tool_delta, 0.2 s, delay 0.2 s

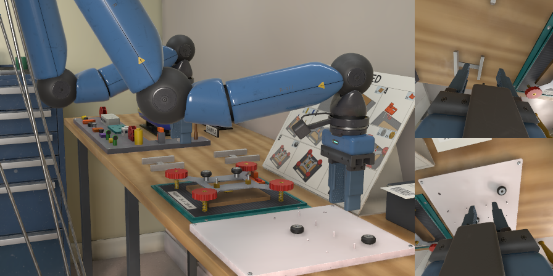R 244 339 1086, -1 100 0, 38 0 -93, 37. L -70 329 1608, 0 100 1, 37 1 -93, 64. Base. Camera 405, 0 20 98, 100 0 0

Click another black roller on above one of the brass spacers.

R517548500499500500500 L500500500 B500500500
